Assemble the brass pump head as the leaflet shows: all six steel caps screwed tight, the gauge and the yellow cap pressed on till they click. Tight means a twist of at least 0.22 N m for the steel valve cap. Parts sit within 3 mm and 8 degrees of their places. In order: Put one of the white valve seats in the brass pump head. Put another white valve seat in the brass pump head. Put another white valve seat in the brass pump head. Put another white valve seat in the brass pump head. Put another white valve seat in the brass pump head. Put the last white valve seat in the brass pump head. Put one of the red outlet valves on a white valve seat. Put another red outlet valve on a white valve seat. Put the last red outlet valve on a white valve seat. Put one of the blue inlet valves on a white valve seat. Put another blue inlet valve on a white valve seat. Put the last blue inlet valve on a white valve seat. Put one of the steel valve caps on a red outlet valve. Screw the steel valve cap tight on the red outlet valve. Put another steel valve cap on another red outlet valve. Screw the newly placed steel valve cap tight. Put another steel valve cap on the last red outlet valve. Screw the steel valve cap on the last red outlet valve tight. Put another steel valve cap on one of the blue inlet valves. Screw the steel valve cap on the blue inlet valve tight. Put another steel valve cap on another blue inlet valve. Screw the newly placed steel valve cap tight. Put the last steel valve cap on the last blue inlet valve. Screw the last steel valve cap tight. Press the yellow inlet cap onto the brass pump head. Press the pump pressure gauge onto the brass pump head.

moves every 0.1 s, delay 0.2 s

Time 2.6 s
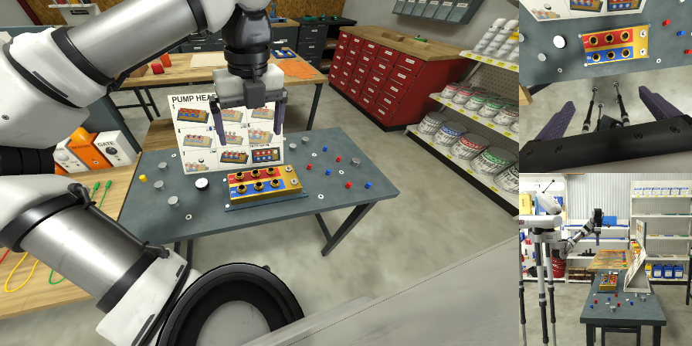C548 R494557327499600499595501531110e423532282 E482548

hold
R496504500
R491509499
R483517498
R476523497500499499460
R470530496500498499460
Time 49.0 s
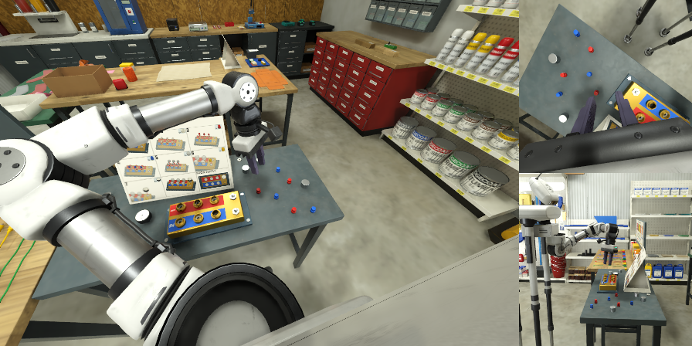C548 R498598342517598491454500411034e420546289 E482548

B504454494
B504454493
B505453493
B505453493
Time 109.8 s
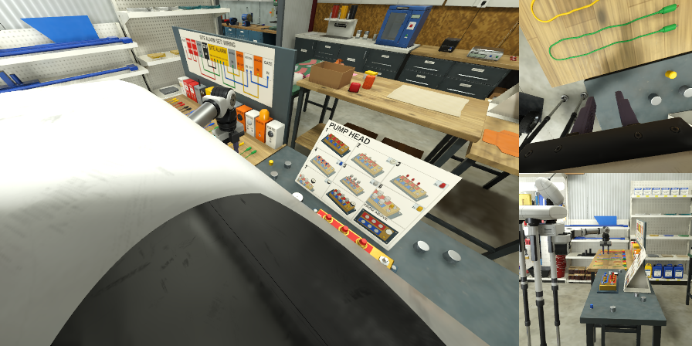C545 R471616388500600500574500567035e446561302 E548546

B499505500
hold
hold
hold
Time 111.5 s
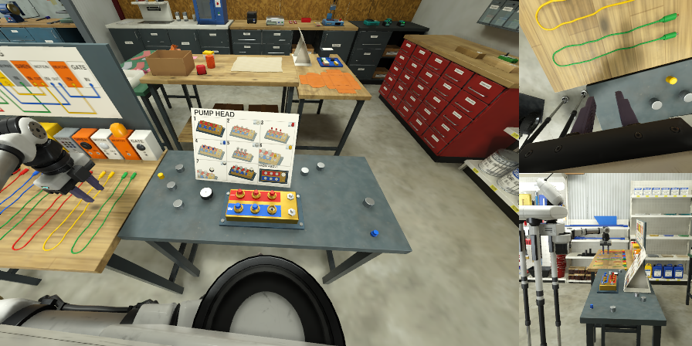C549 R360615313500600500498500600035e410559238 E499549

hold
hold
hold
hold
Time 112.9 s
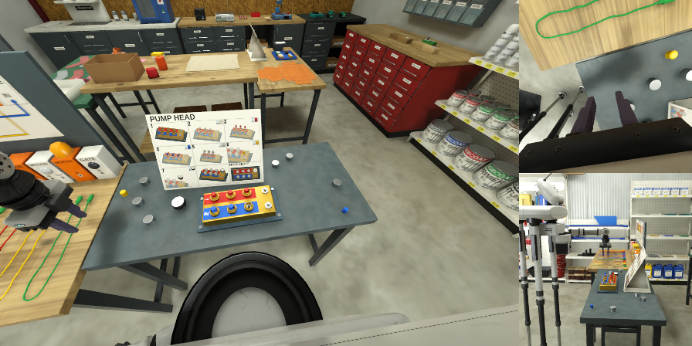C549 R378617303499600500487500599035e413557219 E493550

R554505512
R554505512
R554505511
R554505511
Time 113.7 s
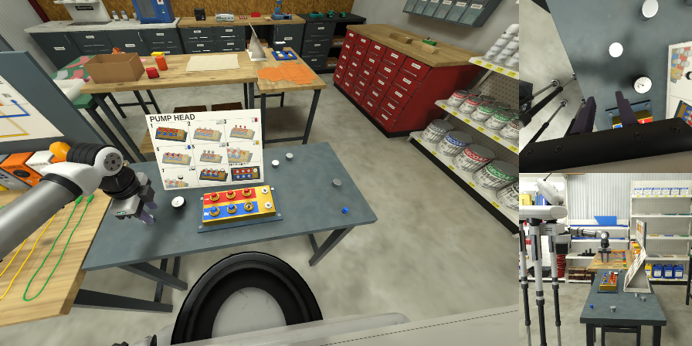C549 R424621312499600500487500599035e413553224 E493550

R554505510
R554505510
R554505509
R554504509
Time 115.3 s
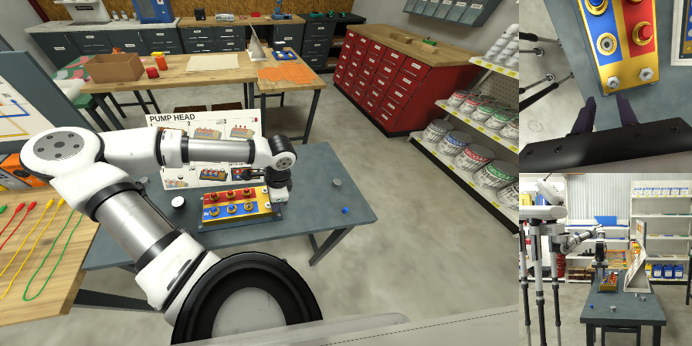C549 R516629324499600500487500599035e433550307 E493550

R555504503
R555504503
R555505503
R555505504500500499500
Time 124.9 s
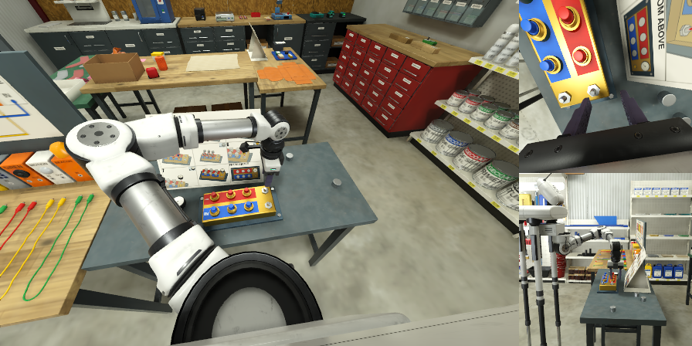C549 R508628355491600498487501599051e437552312 E493550

R520502548500500504500
R515503550501500504500
R509506549501500503500
R504515541500500503500
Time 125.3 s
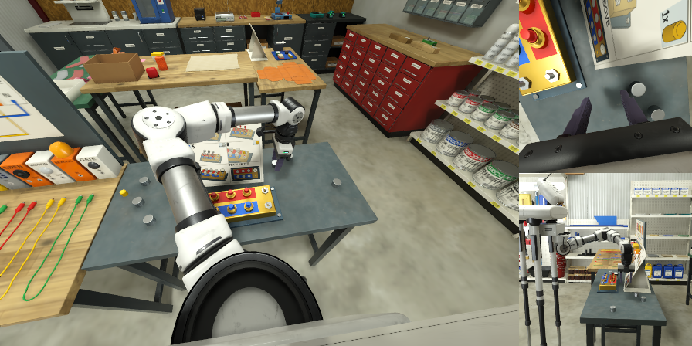C549 R516629376485599498487500599051e453555325 E493550

R502523530500501503500
R500523517
R499518507501500501500
R499510501
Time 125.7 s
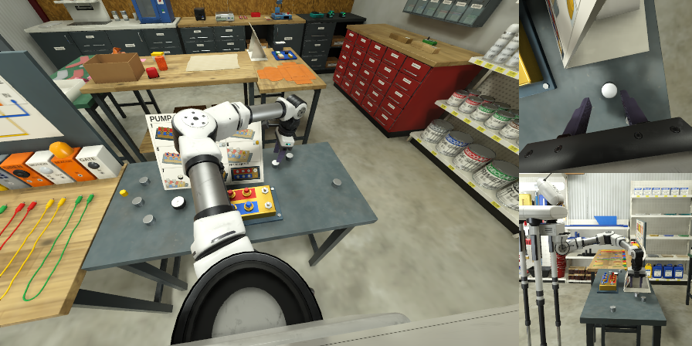C549 R518637389481598497488501599051e463561331 E493550

R500504500
hold
hold
R498505500
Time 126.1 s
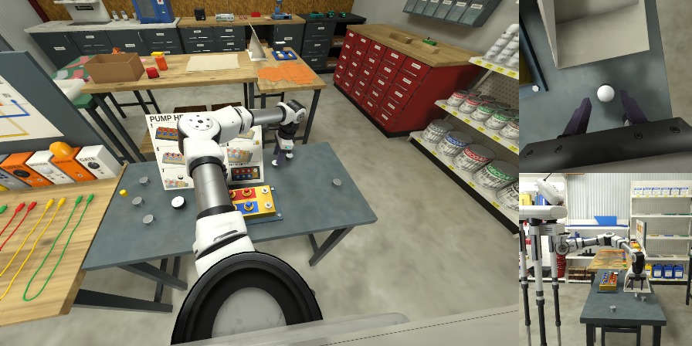C549 R518640389480598498487500599051e464563331 E493550

R498509500
R498513500
R499515500
R500516500
R500514500
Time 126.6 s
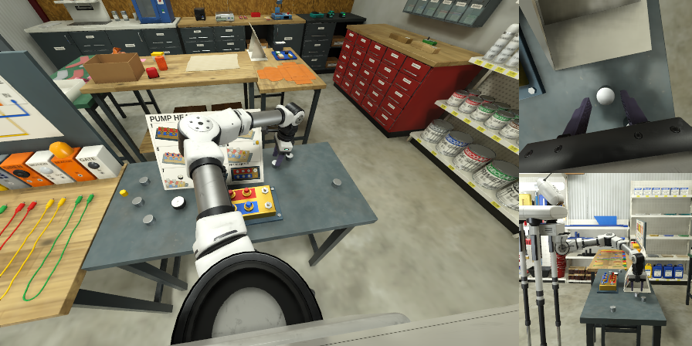C549 R517644389480598498487500599051e463565332 E493550

R500510500
R500507500
hold
hold
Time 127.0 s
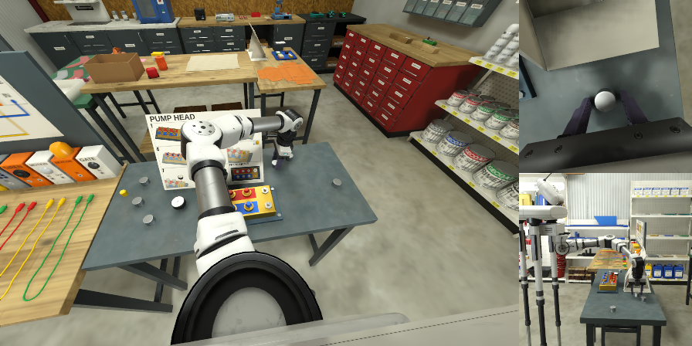C549 R517649389480598498487500599051e464568332 E493550

R500500500500500500471
hold
hold
hold
hold
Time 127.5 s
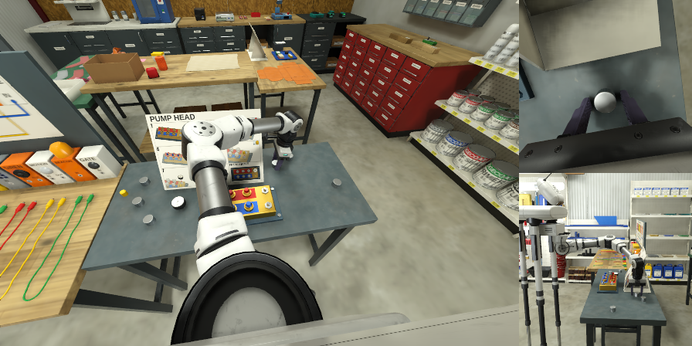C549 R517650389480598498487500599044e464568332 E493550

hold
hold
hold
R500491500
R500480500
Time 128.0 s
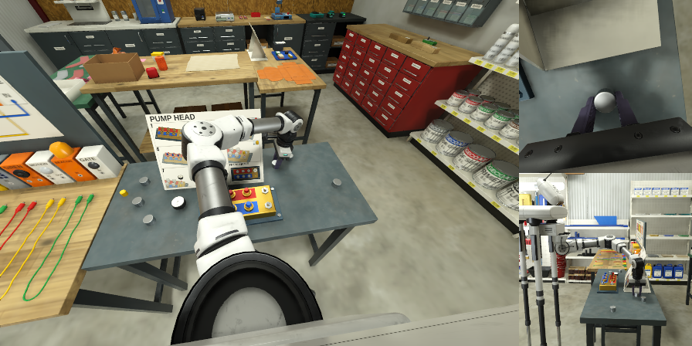C549 R517650389480598498487500599033e464568332 E493550

R499467499
R499457497
R498450493
R497448487
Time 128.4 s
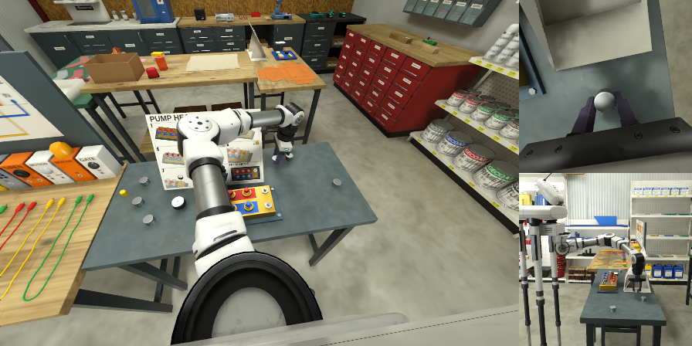C549 R517637389481598498487500599033e462561331 E493550

R493453476
R489463465
R482481457
R476497453
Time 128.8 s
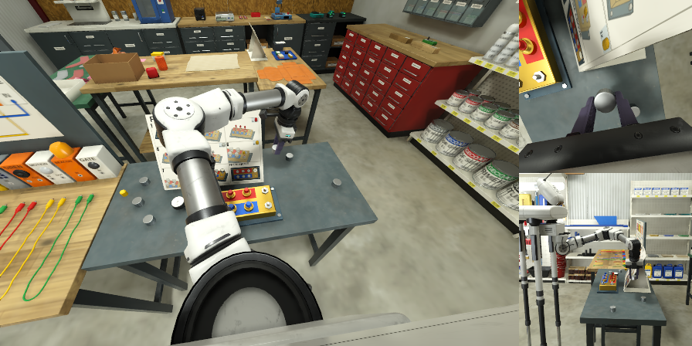C549 R514618379480598498487499599033e455549324 E493550

R468506455
R461507460e460499467
R456507465
R453507468e459511461
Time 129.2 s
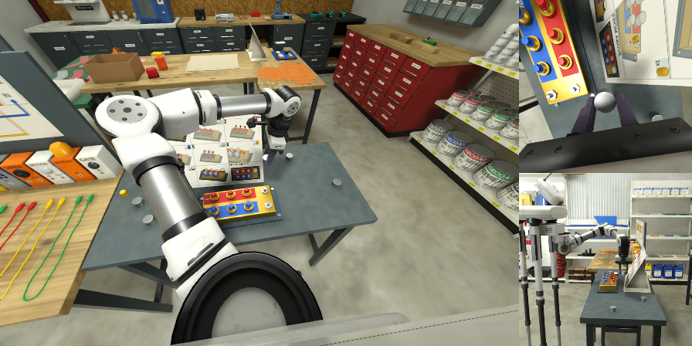C549 R501618361480598498487499599033e439546311 E493550

R451507471e459519459
R449507474e464515456
R449506475
R450506475
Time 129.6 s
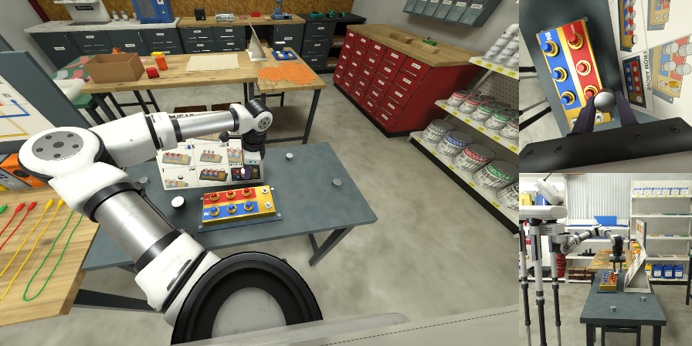C549 R481621348481598498487500599033e422551293 E493550

R454506477
R459508481
R472510486
R484511492500500501500
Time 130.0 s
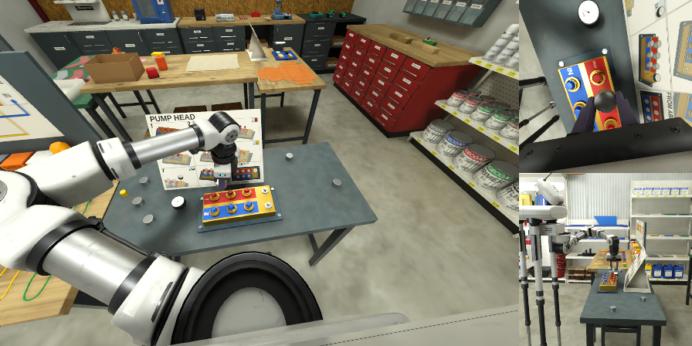C549 R461624339481598498487500599033e413552273 E493550

R493507497
hold
hold
hold
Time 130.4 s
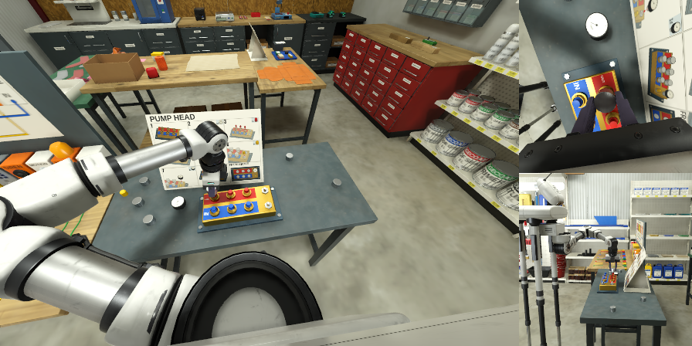C549 R457627336480598498487500599033e412554269 E493550

R501502500
R501505500
R501508500
R500510500
R500511500
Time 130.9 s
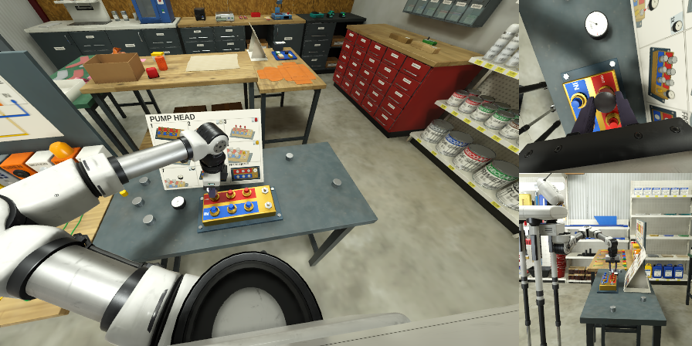C549 R457629336480598498487500599033e412554270 E493550

R500511500500501500500
R500508500500507500500
R500505500500514500500
R500502500500523500500
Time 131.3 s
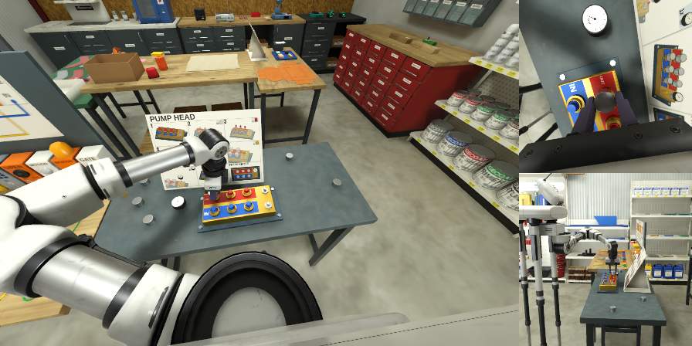C549 R457633336480598498491500600033e411557270 E493550

R500502500500530500500
R500502500500534500500
R499502500500535501500
R499502500500534501500
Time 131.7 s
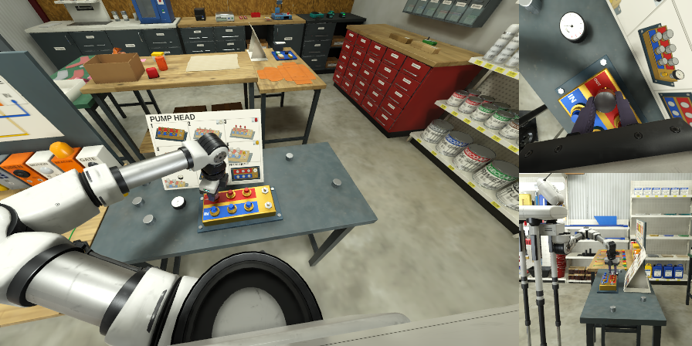C549 R457633337482598506531500595033e410557266 E493550

R499502500500533500511
R499502500499527500500e497506488
R499502500499520501500
R499502500500510500500
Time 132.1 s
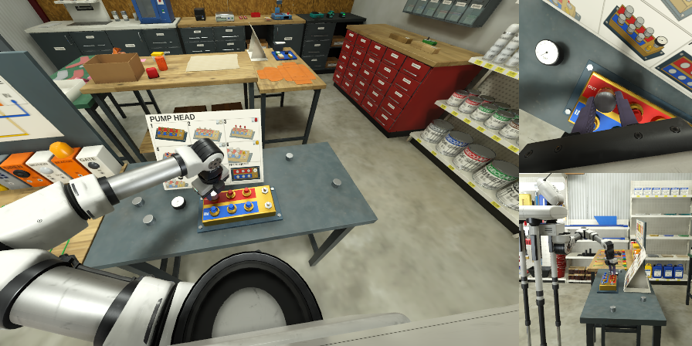C549 R457633337486598514570500571033e409558261 E493550

R500501500500501500500
R500500500500496500500
R500500500500493500500
R500500500498488497500
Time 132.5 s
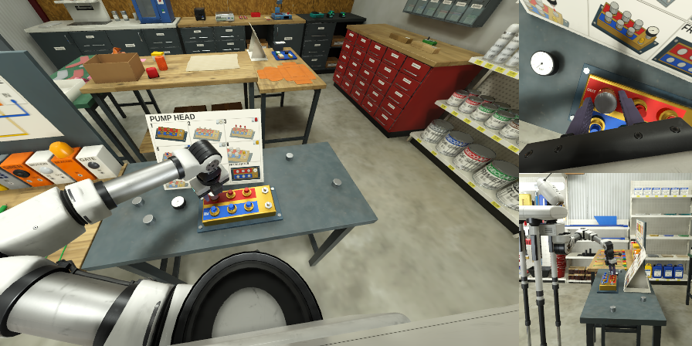C549 R457633337487598514574500567044e409558260 E493550

R500499500495485494500
R500499500494481493500
R500500500495477493500
R501500500496474492500
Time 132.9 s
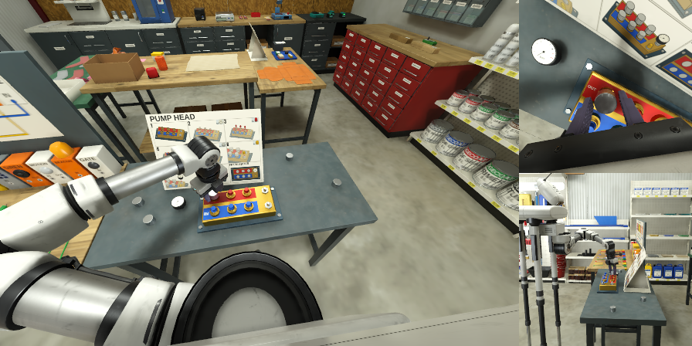C549 R457633336491599506558500581044e409559262 E493550

R501499500497472492500
R500499500498471495500
R500500500499470498500
R500500500500462499500
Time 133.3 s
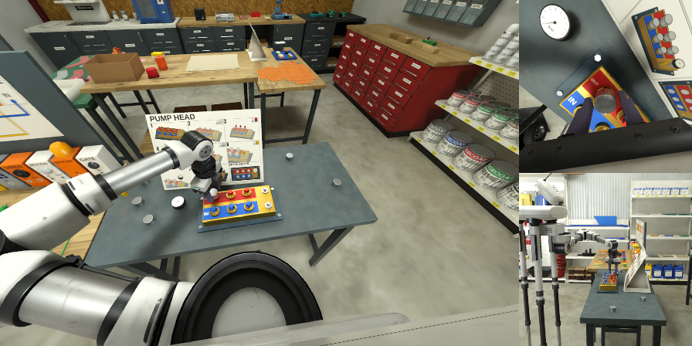C549 R457633337500600500521500598044e409561262 E493550

R500500500501452500500
R500500500500447500500
R500500500500446500500e501496501
R500500500500446500500
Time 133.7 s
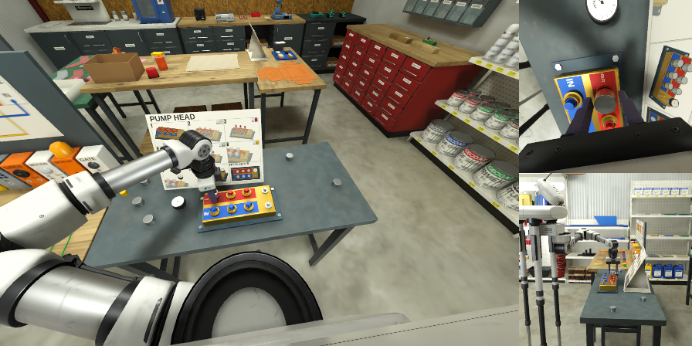C549 R457633337500600500457500590044e409558262 E493550

R500500500501445500500
R500500500501445500500
R500500500501446500500
R500500500500446499500
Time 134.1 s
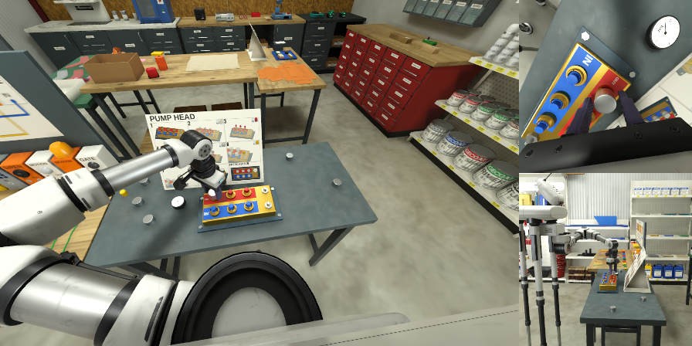C549 R457633337499600500405499532044e410555262 E493550

R500500500500445499500
R500500500500445500500
R500500500500446500500
R500500500500446500500
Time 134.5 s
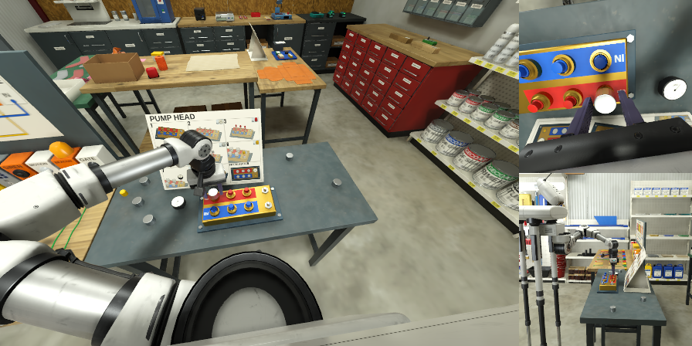C549 R457633336499600500411499454044e411551263 E493550

R500500500500445500500e502493501
R500500500501445500500e497508499
R500500500501447500500e496510498
R500500500500457499500
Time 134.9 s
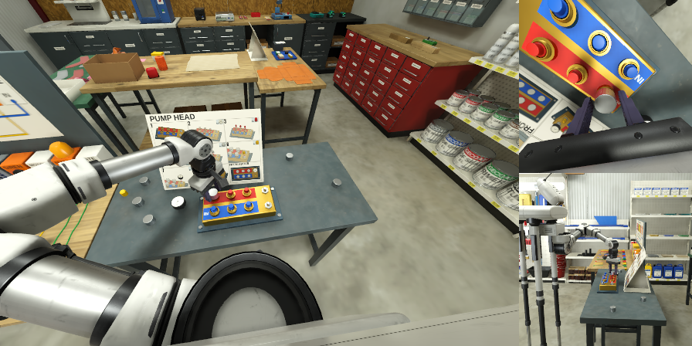C549 R457633337499600500471499404044e411550263 E493550

R500500500500469500478
R500500500500483500500
R500500500500493500500
hold
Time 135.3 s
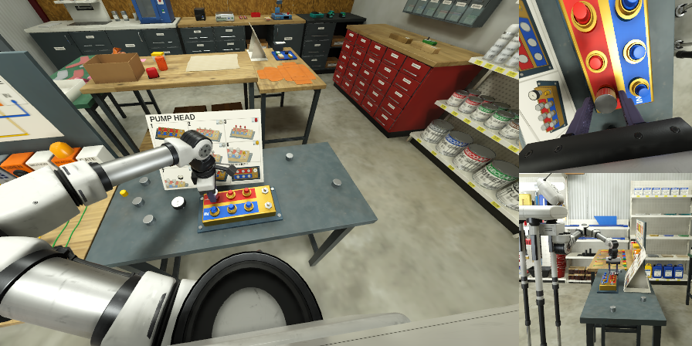C549 R457633337499600500519500402035e411550263 E493550

hold
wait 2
R500500501500512500500
R500500501500526500500
R500500501500541500500
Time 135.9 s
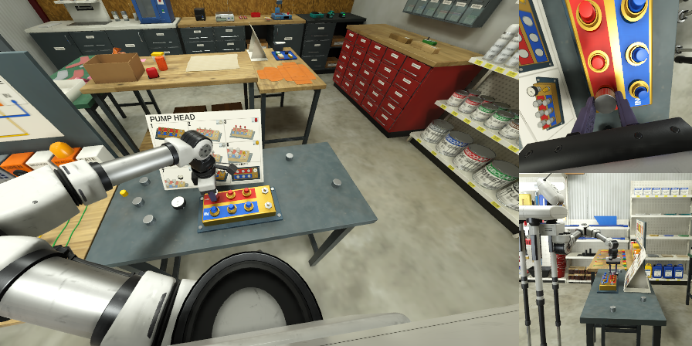C549 R457633336500600499519499402033e411550263 E493550

R500500500500552500500
R500500500499558500500
R500500500499559500500
R500500500499559500500e497513500
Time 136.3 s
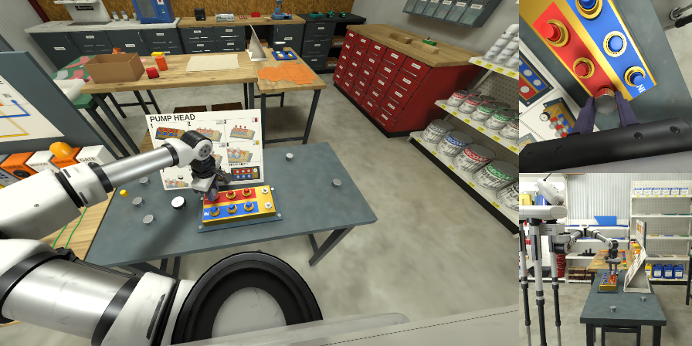C549 R457633336500600500457500410033e410553263 E493550

R500500500499558500500
R500500500500558501500
R500500500500558501500
R500500500499558501500
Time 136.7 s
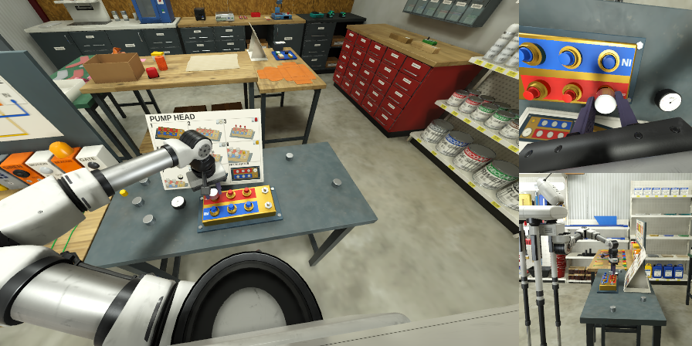C549 R458633336500600499404500474033e409557262 E493550

R500500500499559501500
R500500500500559500500
R500500500500558500500
R500500500500558500500
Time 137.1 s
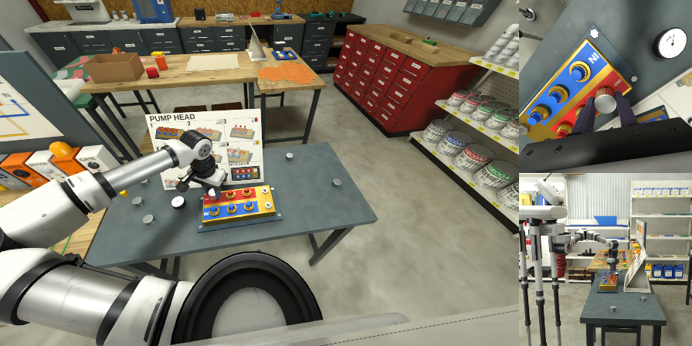C549 R458633336500600499417500556033e409560262 E493550

R500500500500558500500
R500500500500558500500
R500500500500558500500
R500500500500558500500
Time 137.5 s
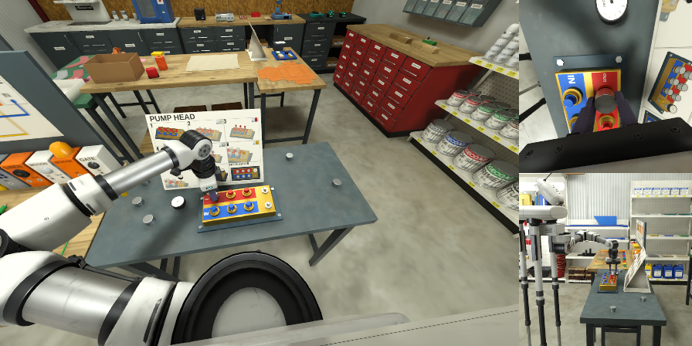C549 R457633336500600499487501599033e408563262 E493550

R500500500500558500500
R500501500500559501500
R499501500500559501500
R500501500499558500500e499508501
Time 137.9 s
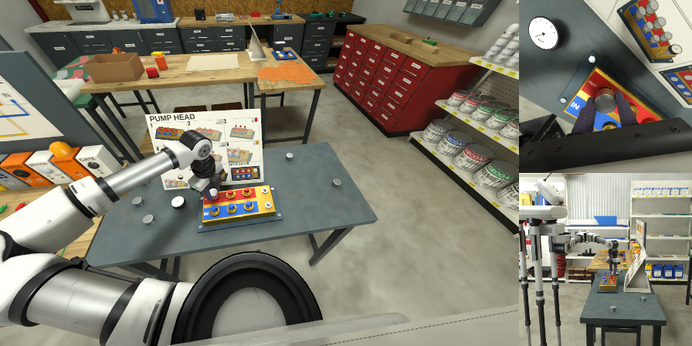C549 R457633336500600500566500575033e408565262 E493550

R500501500499556501511
R500501500500546501500
R499501500500532500500
R499500500500506500500
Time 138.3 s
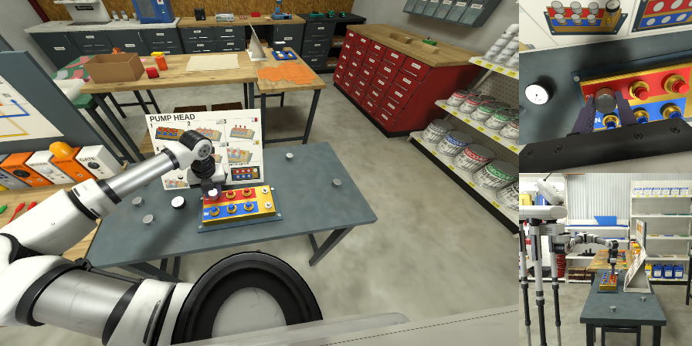C549 R458633337500600500600500502033e408568262 E493550

R500500500500481501500
R501500500500459501500
R500500500500446500500
R500500500500440500500
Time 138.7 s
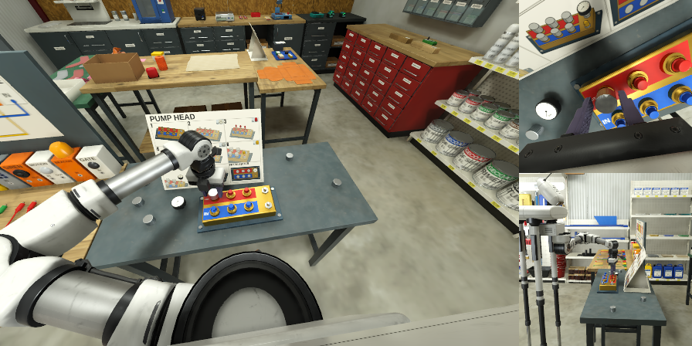C549 R457634336499600499600501504044e408567262 E493550

R500500500500439500500
R500500500500439500500e500498500
R500500500501439500500
R500500500501439500500
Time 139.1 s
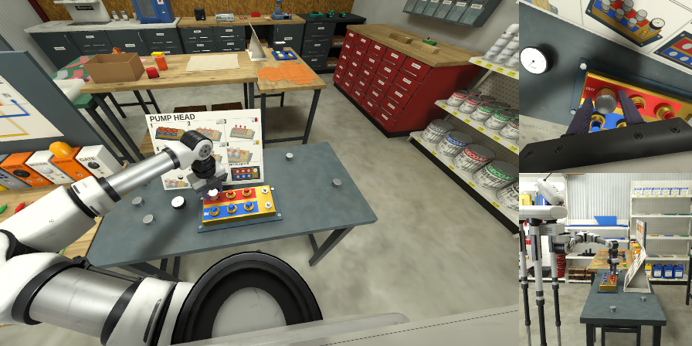C549 R457634337499600499561501579044e408565262 E493550

R500500500500439500500
R500500500500439500500
R500500500501439500500
R500499500501439500500
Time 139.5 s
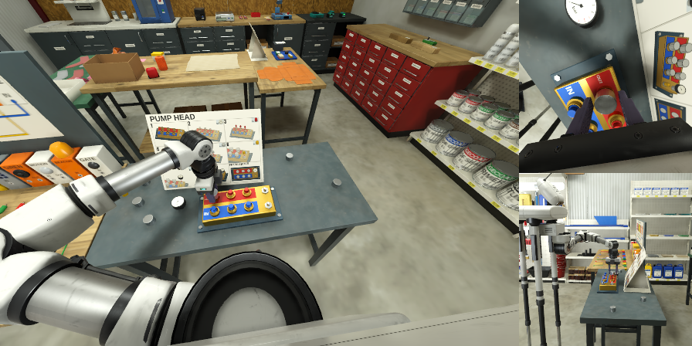C549 R457634337499600499476501597044e408562263 E493550

R500499500501439500500e501496500
R500500500500439500500
R500501500500439500500
R500500500501439500500
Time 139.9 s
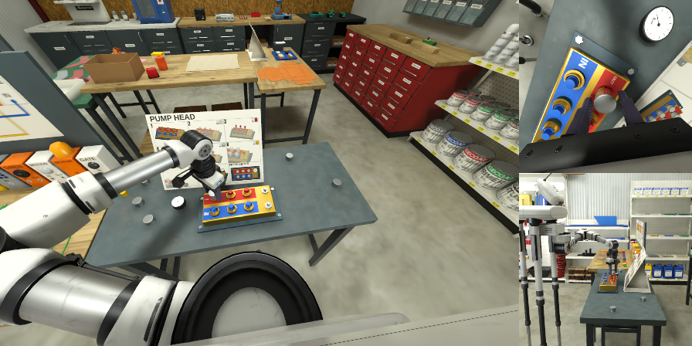C549 R457633337499600499409500542044e409560263 E493550

R500500500501439500500
R500500500501439500500
R500500501500439500500
R500500500500439500500
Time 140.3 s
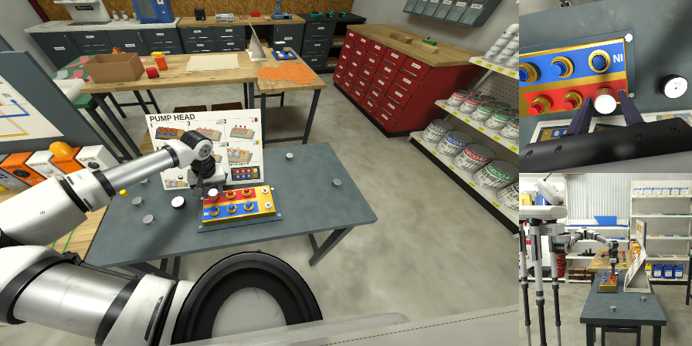C549 R457634336499600499411499455044e410556263 E493550

R500500500500439500500e502492501
R500499500501439500500
R500499500501441500500
R500500500500451500500
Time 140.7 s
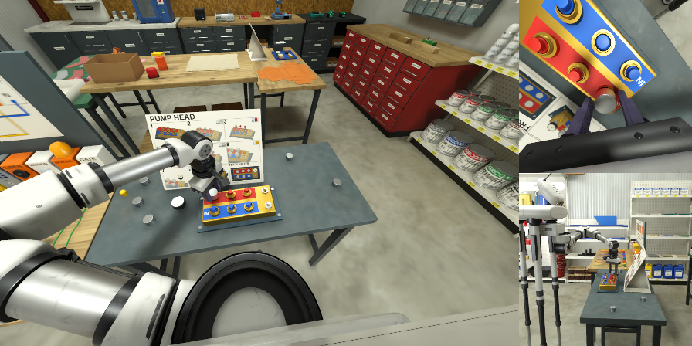C549 R457634337500600499479499402044e411552263 E493550

R500500500500464500478
R500500500500480500500
R500500500
hold
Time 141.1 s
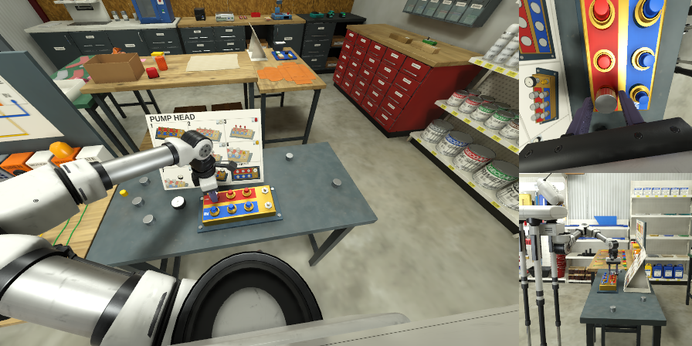C549 R457634336499600499542500409044e412548264 E493550

hold
hold
hold
hold
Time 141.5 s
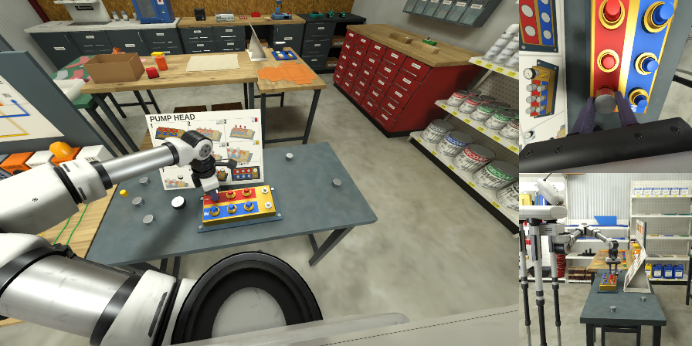C549 R457634336500600499544499410033e412548264 E493550

R500500501500512500500
R500500501500527500500e497509499
R500500501500543500500
R500500501500554500500
R500500500500560500500
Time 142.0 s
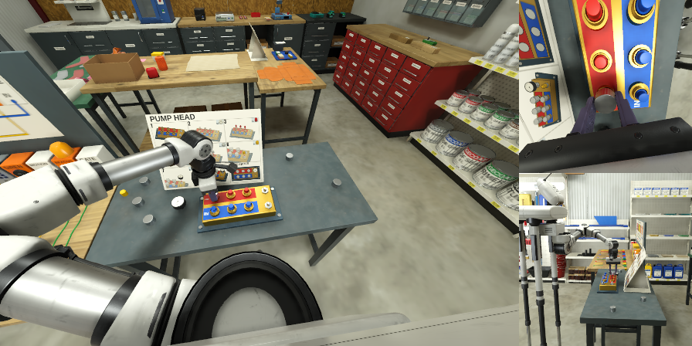C549 R457633336499600499510499401033e411551263 E493550

R500500500500562500500
R500500500499562500500
R500500500499561500500
R500500500499561500500
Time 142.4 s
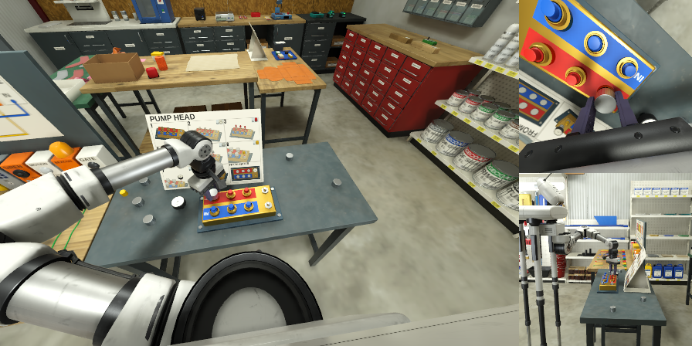C549 R457634336500600500429500429033e410555263 E493550

R500500500499561500500
R500500500500561501500
R500500500500561501500
R500500500499561501500e498510501
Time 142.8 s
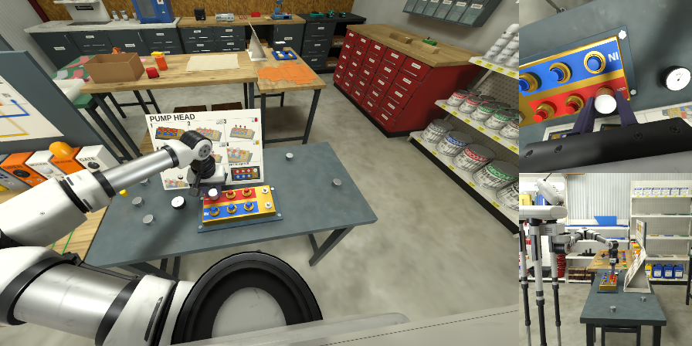C549 R458634336500600500401500511033e409558262 E493550

R499500500499561501500
R499500500500561500500
R499500500500561500500
R500500500500561500500
